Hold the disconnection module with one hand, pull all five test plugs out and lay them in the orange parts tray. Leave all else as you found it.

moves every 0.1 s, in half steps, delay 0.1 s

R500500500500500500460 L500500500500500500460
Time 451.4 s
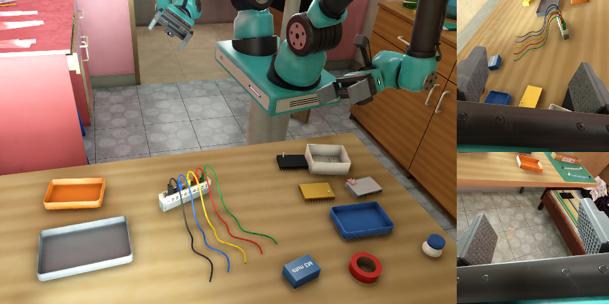C537 R461605533477516404417446511094 L567604450418513444457549576094

R501504493498496497460 L487502498508500498460
R506508478494490494460 L468506493519502494460
R512514461491482489460 L444512486534502488460
R516518450487474485466 L427516481546498483460
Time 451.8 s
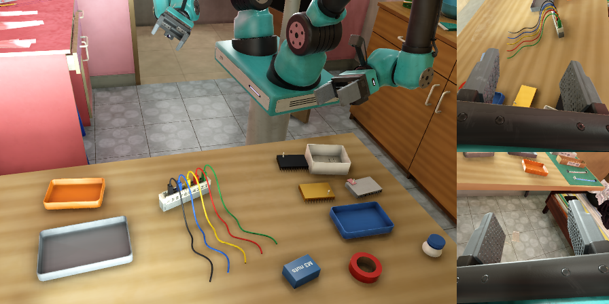C537 R462606530482514403414449508069 L563605449418522447459542581067

R518522442486470483500 L419518479552494482460
R519524439487468482500 L418520477552488482460
R519524439490466483500 L420520476550480483500
R519524439491464484500 L421520478548474483500
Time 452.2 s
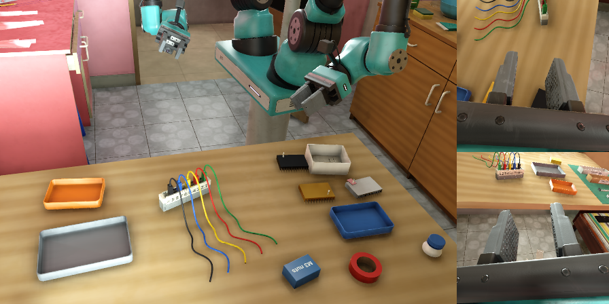C537 R466611517506505400408461492039 L545609444426551456457515589031

R521526440495462487500 L423520477546468483500
R521528440498462488500 L424520479543460483500
R516524447500466491500 L436518481534462483500
R512518461502474495500 L453514485523470487500
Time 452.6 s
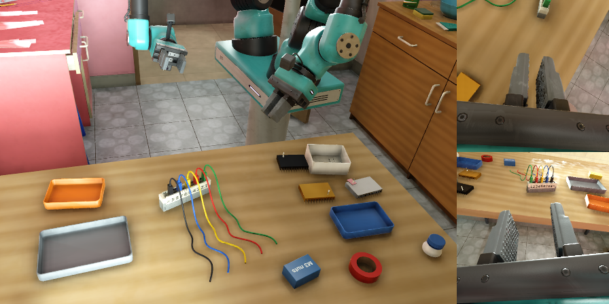C537 R471617504534499406410470468039 L529614439445573459436494576013

R509514472503480498500 L466510489513476490500
R507512475503484498500 L473510492510478490500
R507514475503484498500 L471512493513480490500
R509514472504482500500 L467512491511476491500
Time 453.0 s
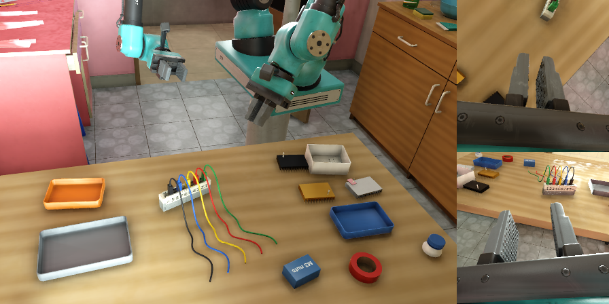C537 R473620498548500413416473453039 L521617437460582459422493562013

R510516469507478501500 L465512487509468491500
R510518469509478500500 L463514487507464492500
R512522464510474501500 L457514485507458492500
R514528455516468505500 L453518483509448492500
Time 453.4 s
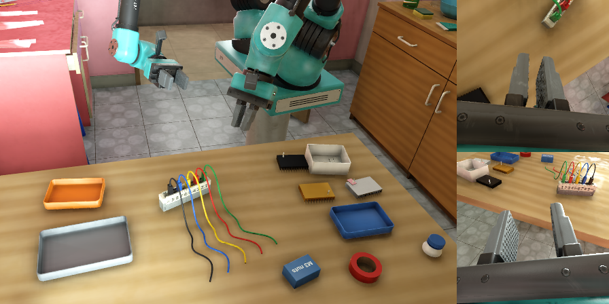C537 R476624491562504422425476439039 L513619434476587457409494541013

R514530451520468507500 L451520482506440494500
R514532451524470510500 L452520484502438495500
R511532455526472513500 L455520486498440492500
R512532456527476515500 L458520487496438493500
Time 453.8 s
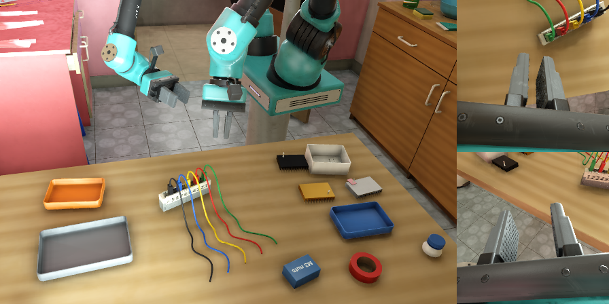C537 R479630480579519442444484419039 L503623430500589455400498497013

R511532457529478518500 L461520488492438493500
R510530460530482520500 L465518487487440493500
R506526467526486518500 L471516489485448494500
R504518479519492513500 L478512494489466497500
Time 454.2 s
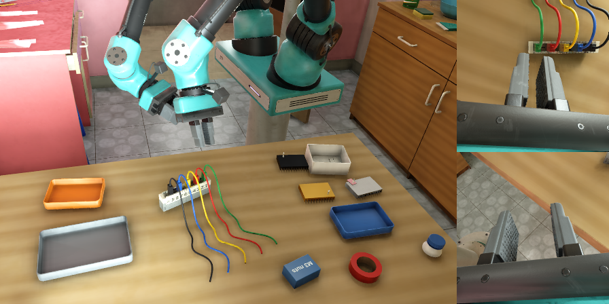C537 R481637472583540461459496409039 L495627428526585454412501452013

R503510489509496509500 L489506497495482498500
hold
hold
L500500500
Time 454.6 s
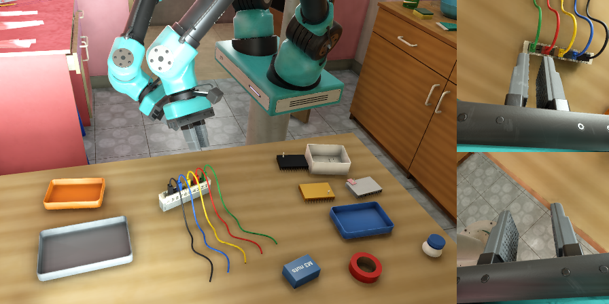C537 R482639469582547467463500407039 L493628427533583455419500441013

hold
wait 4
L503512494
L507522487
L511530482500502500500
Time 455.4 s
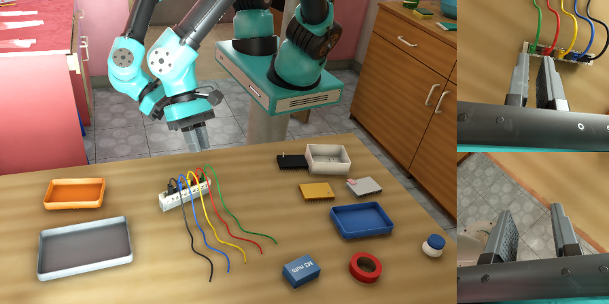C537 R482639469582547467462500407039 L493630426532583455419500442013

L513532481
L513536481
L514532483
L512528484
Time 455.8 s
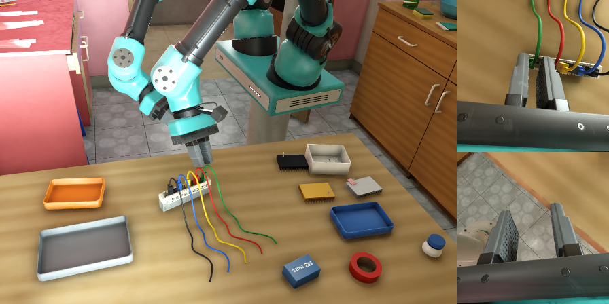C537 R482639470582547467462500407039 L496637422532583454418500442013

L509522488
L507516492
L503510494
L501506497
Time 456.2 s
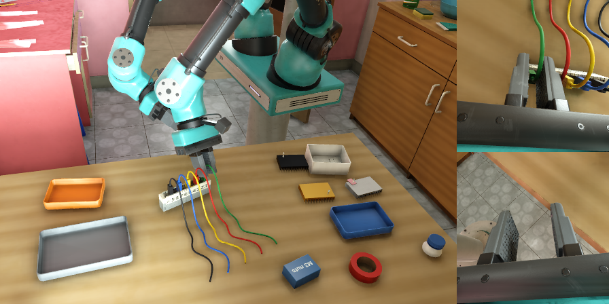C537 R482639469582547467462500407039 L497642420532583454418500442013

L502502499
hold
L500500500500500500487
hold
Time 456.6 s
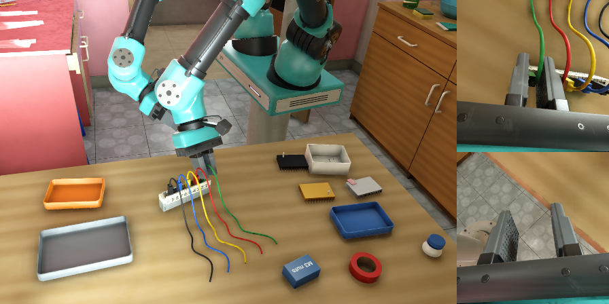C537 R482639470582547467462500407039 L498642419532583454418500442013

hold
hold
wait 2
L506500503500508500500
L511500508500516500500
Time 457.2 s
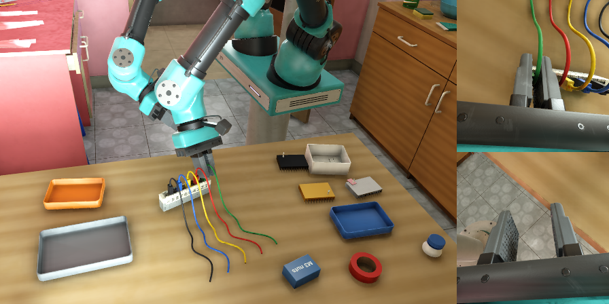C537 R482639469582547467462500407039 L498642419532583454418500442007

L516500507500520500500
L519500510500524500500
L519500510500526500500
L518500511500526500500
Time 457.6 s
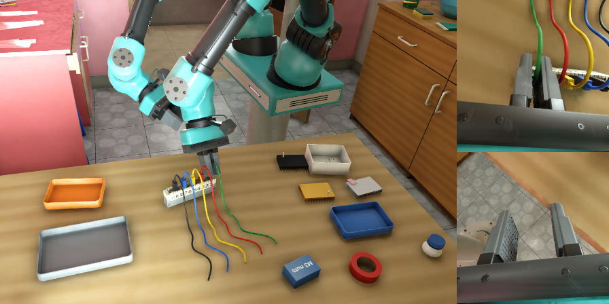C537 R482639469582547467462500407039 L501642421525583450411500455007

L518500511500528500500
L519500513500528500500
L519500513499526498500
L520500512499526498500
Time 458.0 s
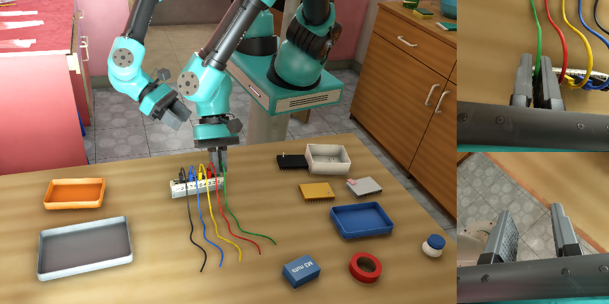C537 R482639470582547467462500407039 L505642423514583446403500475007

L518500511500526500500
L519500510500526500500
L520500512500526500500
R503500496 L519500513500526500500
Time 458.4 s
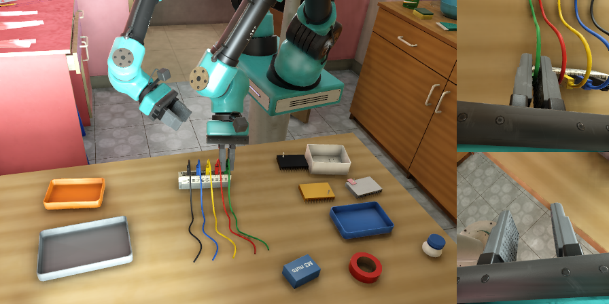C537 R482639470582547467462500407039 L509642426503583444400500495007

R508502482 L519500513500526500500
R516502463 L519500513500526500500
R522504449500502500500 L519500513500526500500
R524504441 L518500511500526500500
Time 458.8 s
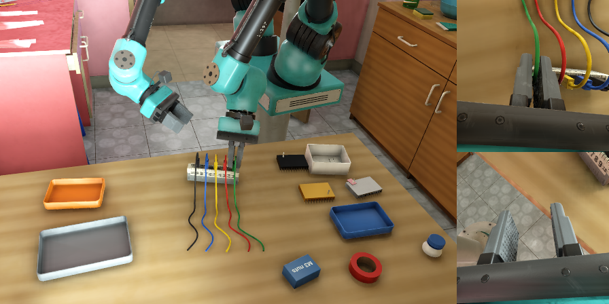C537 R484639465582547467463500407039 L513642429491583445401500515007

R528504439 L519500510500526500500
R526504440 L519500513500526500500
R520504450 L516500512499522498500
R517502461500502500500 L512500509499516498500
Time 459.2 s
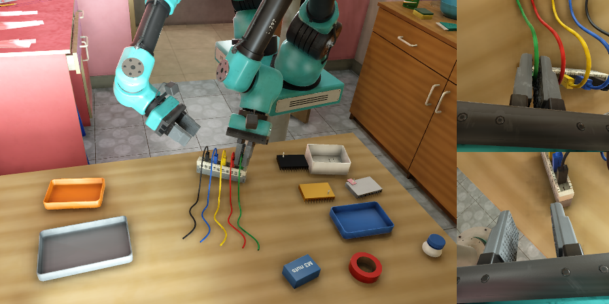C537 R489640452582547466462500408039 L517642431480583448406500535007

R509500479 L507500505500508500500
R502500492 L503500501
hold
hold
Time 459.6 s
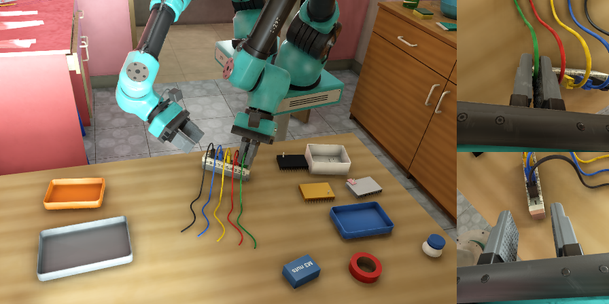C537 R492640447581547466461500408039 L519642432477583449409500542007

R515508494500498500494
R533516486500496500500
R546524479500494500500
R546526476
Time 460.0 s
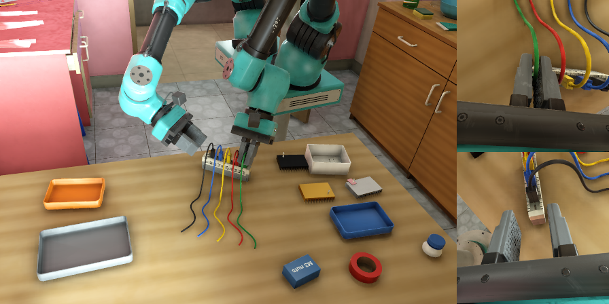C537 R495642445582547467463500407033 L519642432477583449409500542007

R547526478500496500500
R545522482
R534520488
R526514490
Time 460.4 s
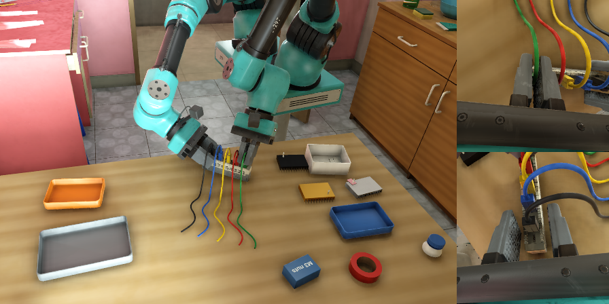C537 R505648441583547470466500406033 L519642432477583449409500542007

R513508495
hold
R500500500
R500500500500500500466
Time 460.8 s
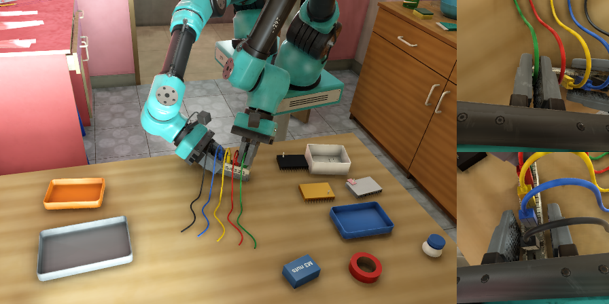C537 R509650440583547469465500406033 L519642432477583449409500542007

hold
hold
hold
hold
